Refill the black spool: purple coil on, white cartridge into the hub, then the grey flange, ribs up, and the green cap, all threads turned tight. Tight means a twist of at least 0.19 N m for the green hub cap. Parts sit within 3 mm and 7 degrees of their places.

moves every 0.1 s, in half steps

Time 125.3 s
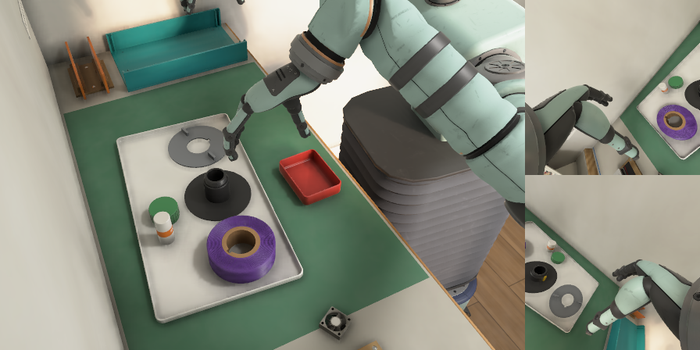C547 R477604459500600500405500469081t513490603i518589604m503590605e502574541 L502603364500600500595500531081t513510603i518411604m503410605e578595335

R503496501 L503496501
B499503506
B495512520
B491522538
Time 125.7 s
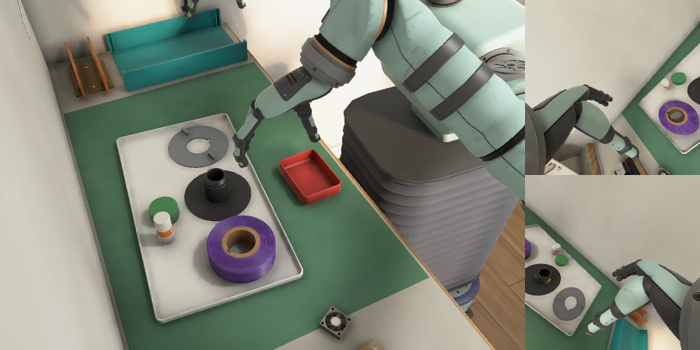C547 R479605453501600499406501465081t513490603i518589604m503590605e501574536 L507603359501600499594500535081t513510603i518411604m503410605e583595333

R511494489 B487529551
B486533557
L507498497 B486532555
B489526545
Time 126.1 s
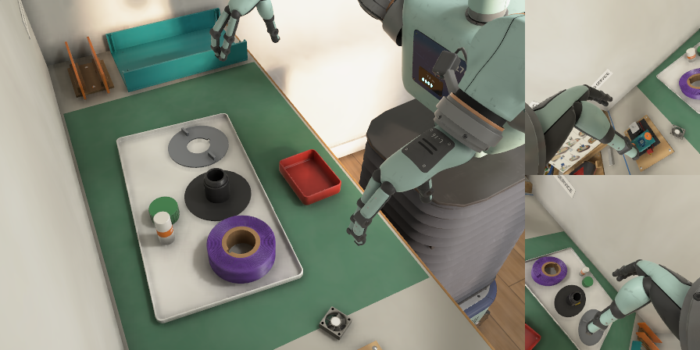C547 R496604419500600501413500450081t513490603i518589604m503590605e502574508 L539603331500600501587500550081t513510603i518411604m503410605e616595321

B493517529
hold
hold
hold
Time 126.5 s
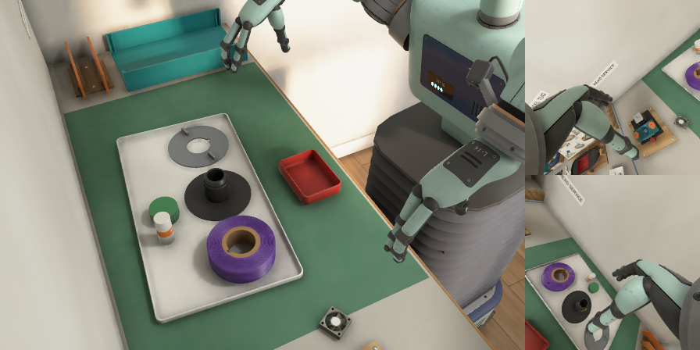C547 R498604416500600500415500447081t513490603i518589604m503590605e503574500 L544603329500600500585500553081t513510603i518411604m503410605e625595318

hold
hold
hold
hold
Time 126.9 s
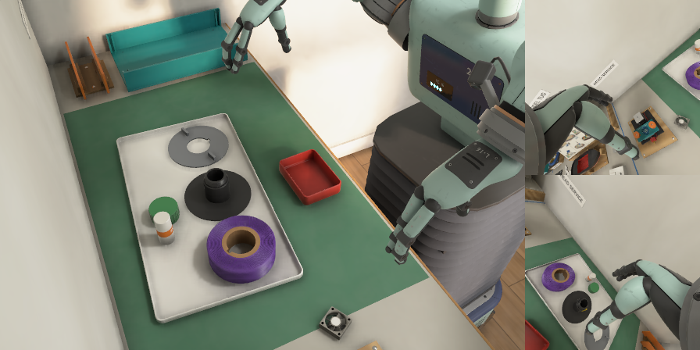C547 R499604415500600500415500447081t513490603i518589604m503590605e503574500 L545603328500600500585500553081t513510603i518411604m503410605e626595318

hold
hold
R501498502499500498500
R509500495496500495500
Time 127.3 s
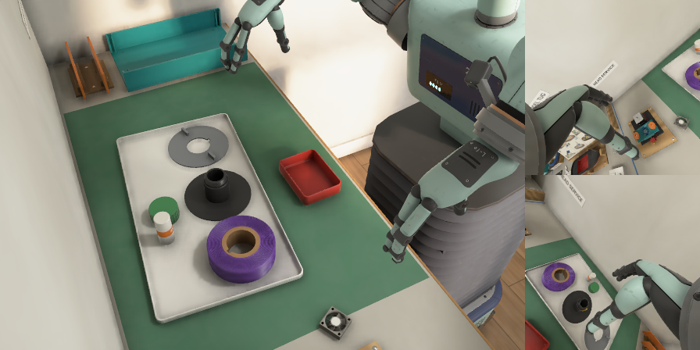C547 R498604415501600500415501447081t513490603i518589604m503590605e503574500 L544603329500600500585500553081t513510603i518411604m503410605e626595318

R516504485491502486500
R522510479486504475500e493510492
R529514470481506467500e492512490
R538514460477510455500e486520486
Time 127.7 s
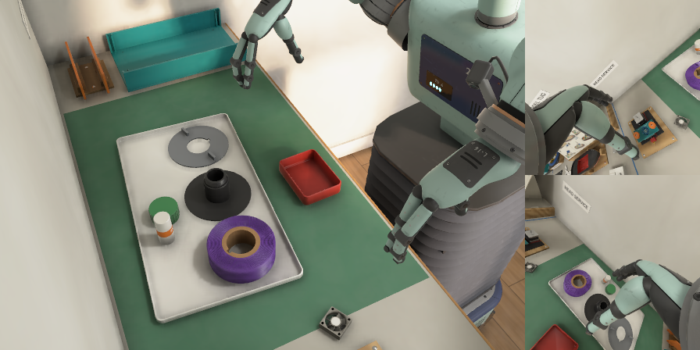C547 R505607408522597488414513450081t513490603i518589604m503590605e501576498 L545603329500600500585500553081t513510603i518411604m503410605e626595318

R546510451473514444500e483526483
R554502445470518430500e481532484
R559490442468524416500e479538484
R555474437468532403500e478542482
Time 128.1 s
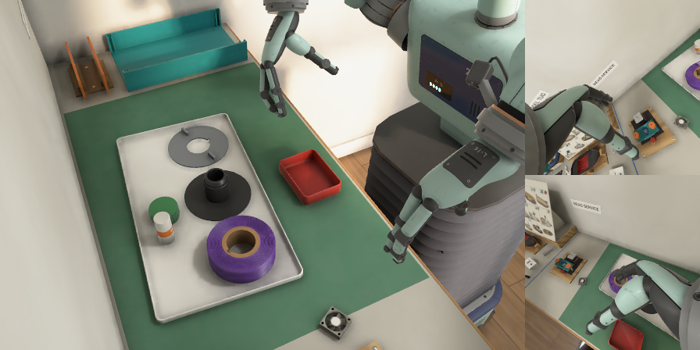C547 R518606394564566461424548456081t513490603i518589604m503590605e498582495 L545603329500600500585500553081t513510603i518411604m503410605e626595318

R546456434469538388500e477550483
R527440434474544373500e476558481
R500426436481550358500e478560481
R463420441486552343500e479566484
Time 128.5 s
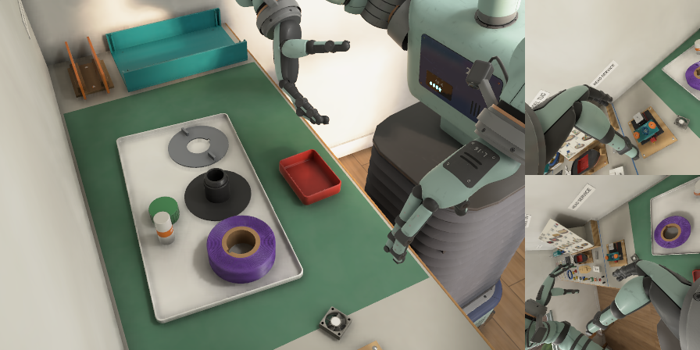C547 R521590378569483430484591462081t513490603i518589604m503590605e493593491 L545603329500600500585500553081t513510603i518411604m503410605e626595318

R420424451492552330500e481574488
R376446461497552320500e482580487
R340480472501550309500e486584492
R328524481502540301500e491586486
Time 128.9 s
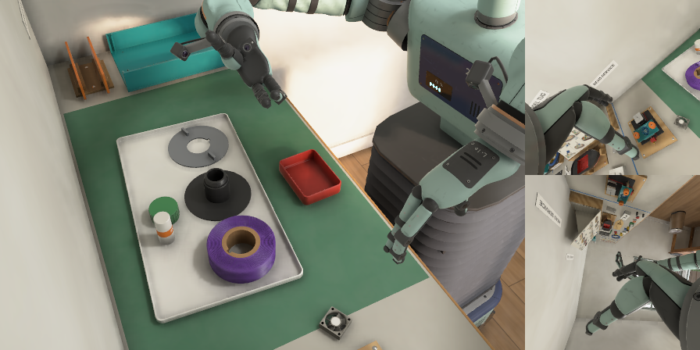C547 R488580370475446420574542448081t513490603i518589604m503590605e490608488 L545603329500600500585500553081t513510603i518411604m503410605e626595318

R375560468503518296500
R458582439501490292500
R525586418499470293500
R555578419502468305500e527580413
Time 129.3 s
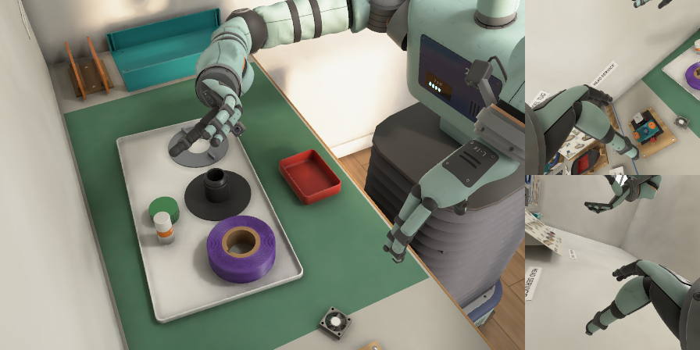C547 R480601355455523414548425455081t513490603i518589604m503590605e491627476 L545603329500600500585500553081t513510603i518411604m503410605e626595318

R560550439516482355500e522526434
R557520464535494423500e508466459
R557508487547498465500e500430477
R557510504551498483500e499422485
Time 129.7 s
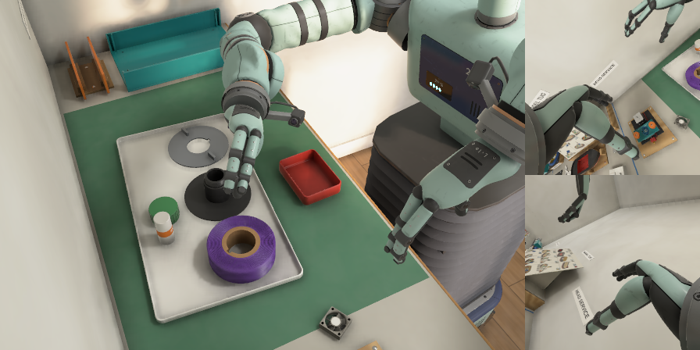C547 R494608348481563425505424435081t513490603i518589604m503590605e493624466 L545603329500600500585500553081t513510603i518411604m503410605e626595318

R549520516553496489500e501426491
R521550528558500489500e502450495
R483586540561508486500e501484497
R459606551560512484500e500510500
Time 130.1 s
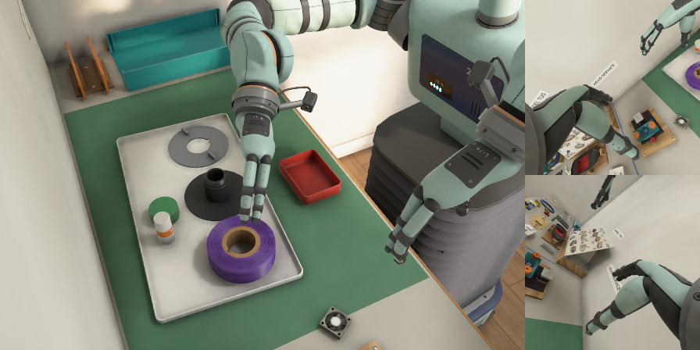C547 R495624355488591459497459409081t513490603i518589604m503590605e493614465 L545603328500600500585500553081t513510603i518411604m503410605e626595318

R460604558554510484500e499522503
R470588556546504487500e499522503
R480570550538502488500e500520500
R488552543531500491500e501516497
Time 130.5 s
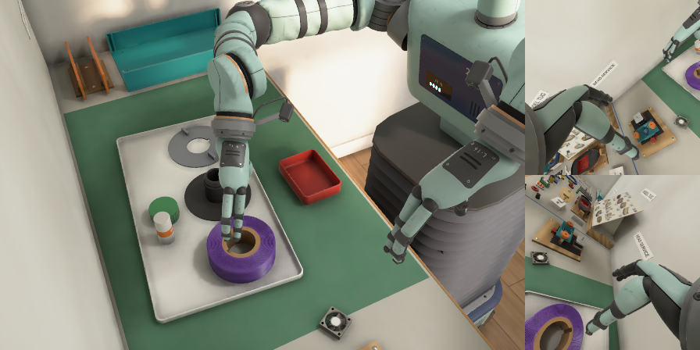C547 R489643368497600491491491401081t513490603i518589604m503590605e493618466 L545603329500600500585500553081t513510603i518411604m503410605e626595318

R493534533523500493500e501510497
R497520520513500495500
R500508511506500498500
hold
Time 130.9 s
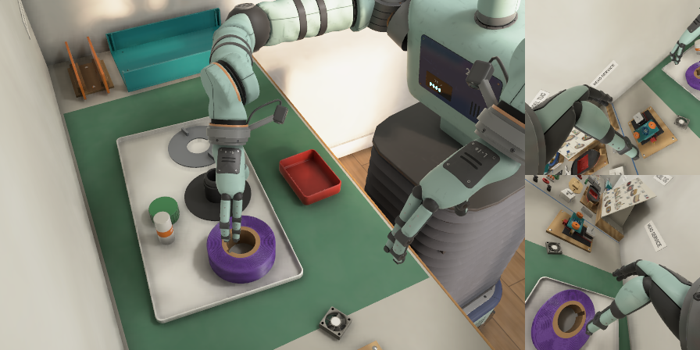C547 R489648372500600500491500400081t513490603i518589604m503590605e493620467 L545603329500600500585500553081t513510603i518411604m503410605e626595318

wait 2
R501496502
R501498502t500502501i500498501m500497500
R500510500t500508502i500495501
R501522497t500502501i500498501
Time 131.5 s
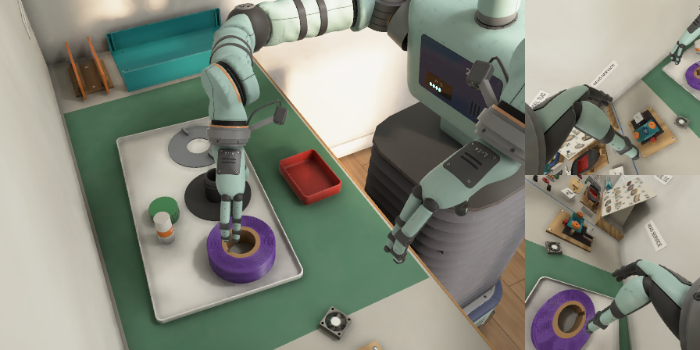C547 R489649371500600500491500400081t513492604i518587605m503588605e493620466 L545603329500600500585500553081t513510603i518411604m503410605e626595318

R499526498t500504501i500498501
R499526498t500510502i500494502m500496501
R501524497t500503500i500497500m500497500
R501524497t500502500i500499500m500496500
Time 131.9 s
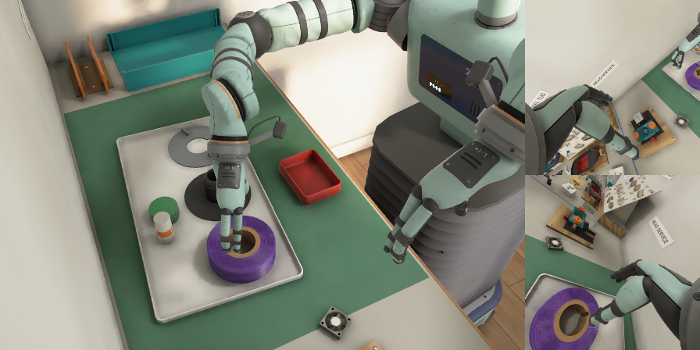C547 R488655370500600500491500400070t513500606i518581607m503584606e493624466 L545603329500600500585500553081t513510603i518411604m503410605e626595318

R499528498t500500499i500501499m500496500
R499532498t500501499i500499498m500496499
R502534499t500502499i500497498m500496499
R502534499t500503500i500495499m500495500
